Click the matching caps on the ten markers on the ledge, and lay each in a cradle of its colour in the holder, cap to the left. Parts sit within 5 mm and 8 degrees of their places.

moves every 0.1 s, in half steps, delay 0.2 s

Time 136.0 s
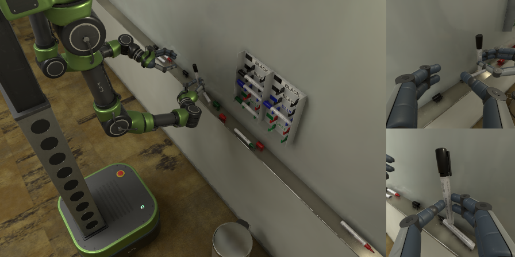C548 R501756549546499589584470456009t500482644i512508647m488508646e418719460 L465750585596525513502539408038t500528646i512473647m488472647e343718542

R564428379481520458500 L457526563539494532500
R565428377480522459500 L458528564538498533500
R567430378478522458500 L460528565537498535500
R568430380475522459500 L463530564534500538500
R568432380475522459500 L463530564530502540500
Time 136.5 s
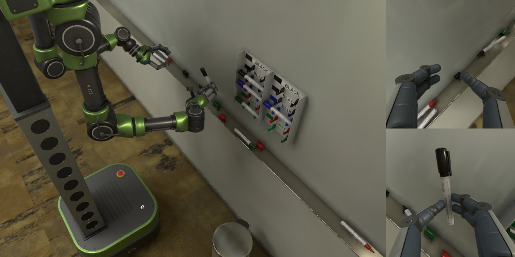C548 R513742526557497582567443452009t500482644i512508647m488508646e409719457 L458755597589539523494561421038t500528646i512473647m488473647e344718542

R571432379474522460500 L465530565528504541500
R572434377474522460500 L465532565527506543500
R574434379471522461500 L466532567524508543500
R576436380471522461500 L467534565520508545500
R577436381468522461500 L470534564517510546500
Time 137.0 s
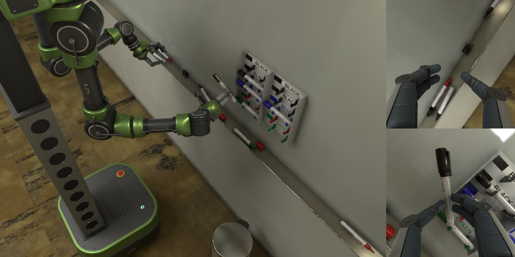C548 R529727498568494573537417459009t500482644i512508647m488508646e411719459 L450763613574560531469571437038t500528646i512473647m488473647e350719547

R579438382467522463500 L473536567515512545500
R580440380466524465500 L475536565513514545500
R581442383466524465500 L476536563509514543500
R577446388467524467500 L477530557506512538500
R573448395467522470500 L481526548504512529500
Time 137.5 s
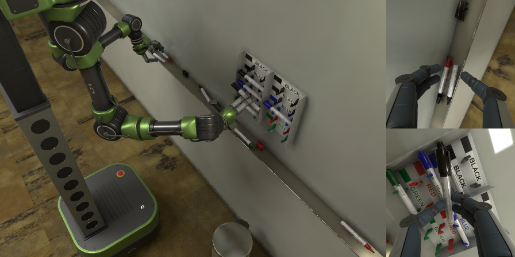C548 R544716475576492564510404475009t500482644i512508647m488508646e421719457 L445771625557576532444564448038t500528646i512473647m488473647e360718557

R562456409471520475500 L485520536501510523500
R551464426478516480500 L490514525501506516500
R532476454486512488500 L493508514500504510500
hold
R503494492
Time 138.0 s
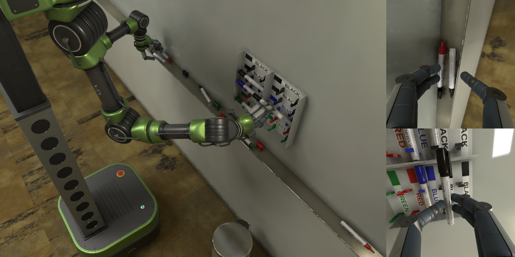C548 R558707456583490555491401495009t500482644i512508647m488508646e431717452 L442776633546584530431555453038t500528646i512473647m488473647e367717564

hold
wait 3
R494498501
hold
hold
R497498501
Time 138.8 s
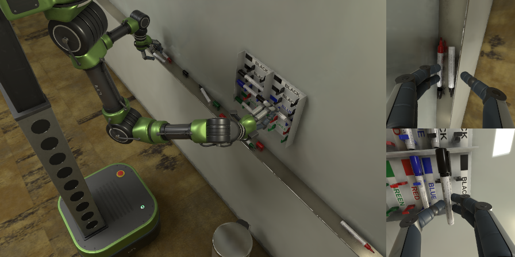C548 R558707456583490555491401495009t500482644i512508647m488508646e431717452 L442776633546584530430554453038t500528646i512473647m488473647e367717564

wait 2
R518496512
R538494526
R549494534
R546498532
R533502523
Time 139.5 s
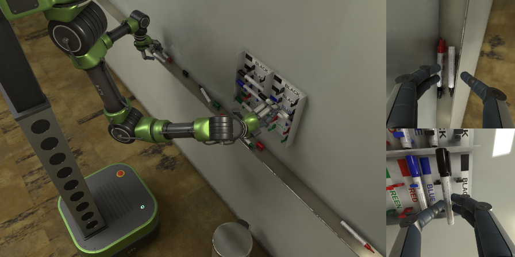C548 R564706460583490555491401495009t500482644i512508647m488508646e435717452 L442776633546584530430554453038t500528646i512473647m488473647e367717564

R519506515
R507512507
R502516504t500513496i500489495m500490496
R499514502t500504499i500496499m500496499
Rt500499500i500501500m500501500
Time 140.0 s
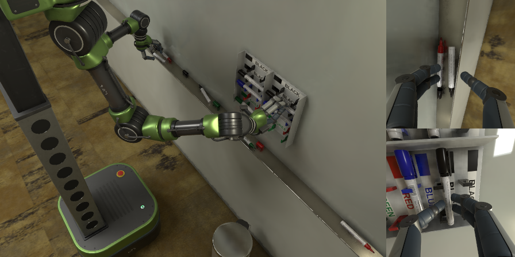C548 R568708462583490555491401495009t500482644i512508647m488508646e438716452 L442776633546584530430554453038t500528646i512473647m488473647e367717564

Rt500498500i500502500m500502500
Rt500497500i500503500m500503500
Rt500496500i500504500m500504500
Rt500494500i500511499m500510499
Ri500509500m500508500
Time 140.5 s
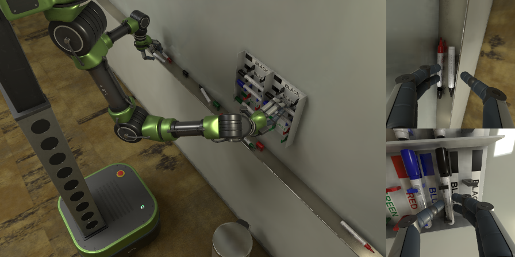C548 R568710463583490555491401495016t500479645i512512647m488512647e438716452 L442776633546584530430554453038t500528646i512473647m488473647e367717564

Rt500499501m500506500
Rt500503501
Rt500504501i500501500
Rt500503500
hold
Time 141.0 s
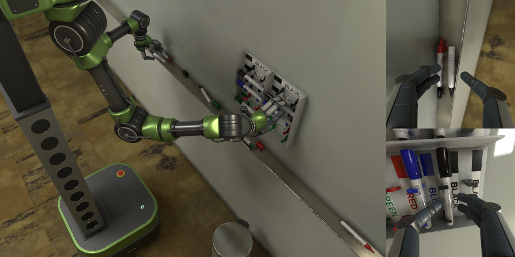C548 R568710463583490555491401495026t500477646i512520647m488520647e438716452 L442776633546584530430554453038t500528646i512473647m488473647e367717564

R497498498
hold
hold
R496498499
hold
hold
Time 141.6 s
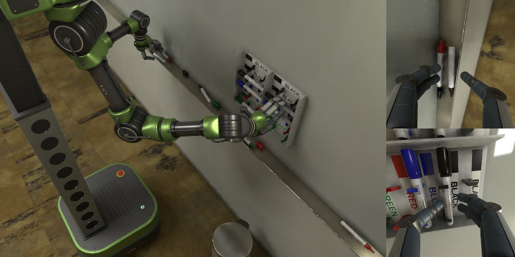C548 R568710462583490555491401495025t500478645i512520647m488520647e438716452 L442776633546584530430554453038t500528646i512473647m488473647e367717564

hold
R486498493
R471498482
R454496468
R438496467t500496500i500504500m500505500
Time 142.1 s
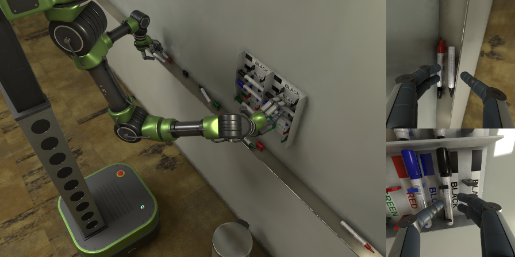C548 R566710461583490555491401495025t500478645i512521647m488520647e436716452 L442776633546584530430554453038t500528646i512473647m488473647e367717564

R422510504495500507500t500488500i500512500m500513500
R409526554490500515500t500480500i500520500m500520500
R403540596486500520500t500480500i500520500m500520500
R399544610484500523500
R399546615484500523500
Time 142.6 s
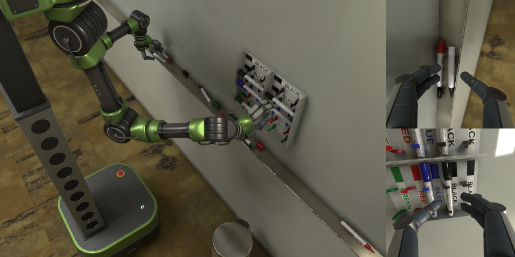C548 R553712463584496555496400498053t500464646i512534647m488534647e423719456 L442776633546584530430554453038t500528646i512473647m488473647e367717564

R400546613485500521500
R403548613486498520500
R404548611488498518500
R406550612488498518500
R407552613489498519500
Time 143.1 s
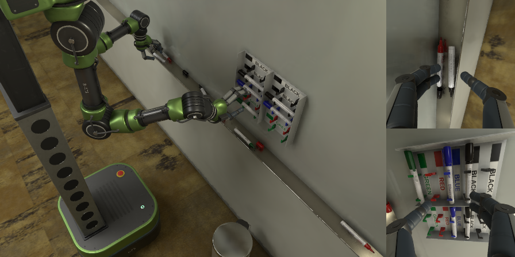C548 R532723487583515554512401509072t500455646i512544647m488544647e403718458 L441776633546584530430554453038t500528646i512473647m488473647e367717564

R409554615489498519500
R409556615489498519500
R411556616486498520500
R411556616486498520500
R415556616485498521500
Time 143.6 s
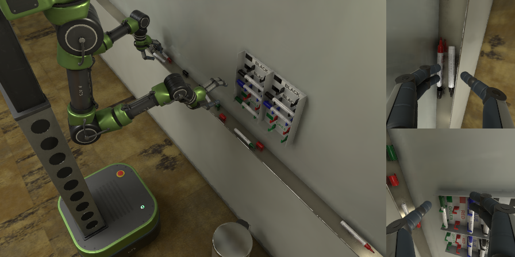C548 R514735512580531552525405517072t500455646i512544647m488544647e397717449 L441776633546584530430554453038t500528646i512473647m488473647e367717564

R415558616484498523500
R417558617483498525500
R415560619485498526500
R418560619483498527500
R418562619483500527500
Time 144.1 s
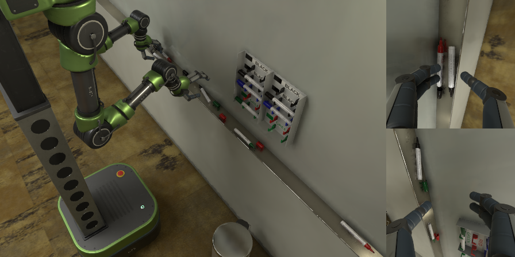C548 R496747537573549548540413528072t500455646i512544647m488544647e409718451 L442776633546584530430554453038t500528646i512473647m488473647e367717564

R421562618482500526500
R424562618482498526500
R427560613483498527500
R432556606483498527500
R441548593486498524500
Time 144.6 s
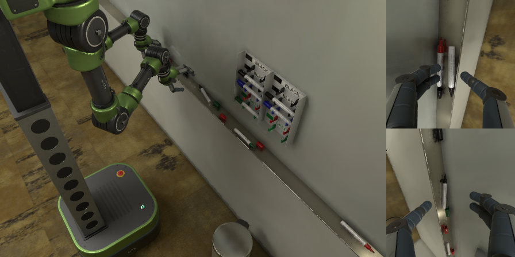C548 R478763564561569540557427539072t500454646i512544647m488544647e420718470 L441776633546584530430554453038t500528646i512473647m488473647e367717564

R452540574489498519500
R468524546494500513500
hold
R495502504
hold
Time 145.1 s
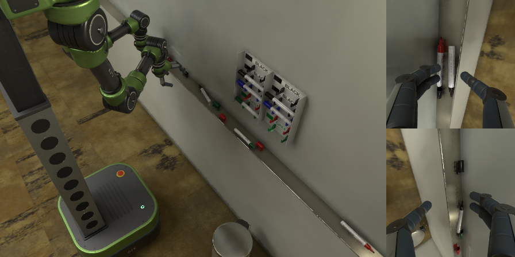C548 R469771579552578534565438544072t500454646i512544647m488544647e424714485 L441776634546584529430554453038t500528646i512473647m488473647e367717564

hold
hold
hold
hold
R502498497
hold
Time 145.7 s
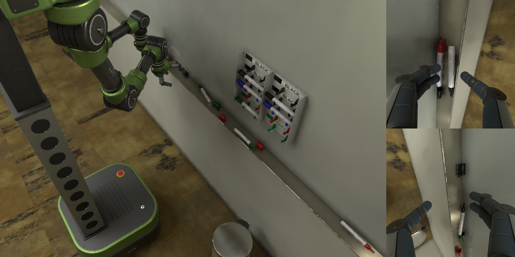C548 R469771579551579534565438544072t500454646i512544647m488544647e424714486 L441776633546584529430554453038t500528646i512473647m488473647e367717564

hold
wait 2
L503504502497500508500
L507510505491500516500
L513516506487498523500
L513520506486498524500
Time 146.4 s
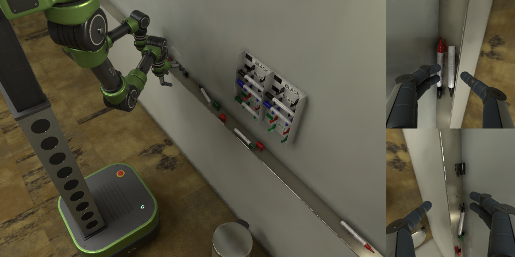C548 R469771579551579534565438544072t500454646i512544647m488544647e424714486 L442777634543586528429551452038t500528646i512473647m488473647e369716566

L511522505490500518500
L507524505
L503528499498500503500
L503526499t500495500i500505500m500505500
L501520498t500494500
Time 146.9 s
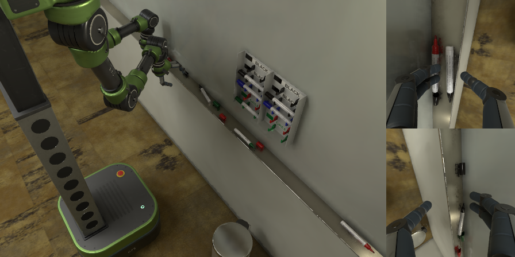C548 R470771579551579534565438544072t500454646i512544647m488544647e424714485 L444781635533592522424540449038t500528646i512473647m488473647e377713572

L500512500t500494500i500506500m500505500
L498504499t500494500i500506500m500506500
Lt500494500i500506500m500505500
L499498497t500494500i500506500m500505500
Lt500499499i500507499m500506499
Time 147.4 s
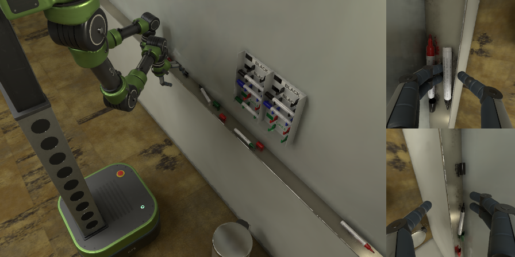C548 R469771579551579534565438544072t500454646i512544647m488544647e424714486 L444785635533592522424540449025t500521646i512479647m488479647e377713573

Lt500500499i500508499m500506500
Li500508499m500506500
Li500507499m500506500
Li500507499m500507499
L495502497i500507499m500507499
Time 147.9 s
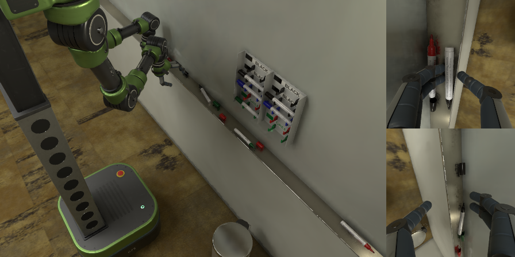C548 R469771579551579534565438544072t500454646i512544647m488544647e424714486 L444784636533592523424540449022t500522646i512483648m488483647e377713573

Li500507499m500508499
L493500495i500508499m500508499
L496496495i500508499m500508499
L496494495i500508499m500509498
L496492495i500503499m500506499
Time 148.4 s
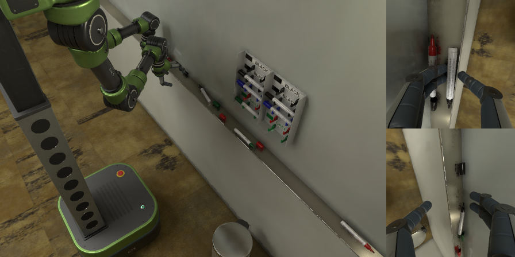C548 R470771579551579534565438544072t500454646i512544647m488544647e424714486 L444784635533592523424540449018t500522646i512487648m488487648e377713573

L496488495t500494499i500505498m500505498
L496484495t500491497i500507497m500507497
R498498496 L499482497501500498500t500490496i500509496m500509496
L501480498502500497500m500509496
L503476499507500490500
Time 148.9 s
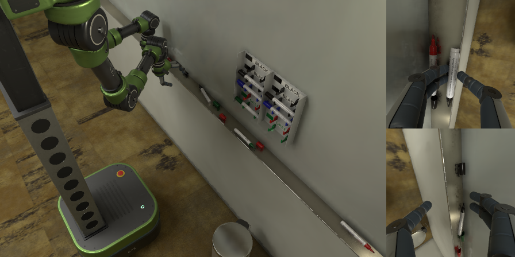C548 R469771579551579534565438544072t500454646i512544647m488544647e424714485 L444781635533592522424540449012t500519645i512490647m488490647e377713572

L503472502509500487500t500493498
L500478500508500488500
Li500506497m500506497
L499494497
hold
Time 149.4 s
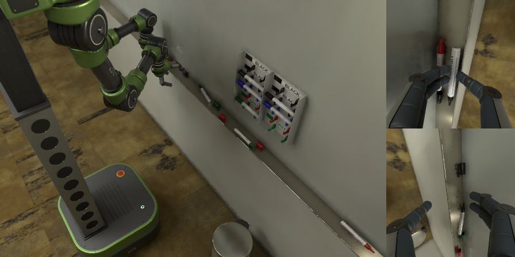C548 R469771579551579534565438544072t500454646i512544647m488544647e424714485 L444778636538589526427546450010t500519645i512491647m488491647e373715569

hold
hold
R492516543497500505500
R485532585494500508500
R485538599492500512500
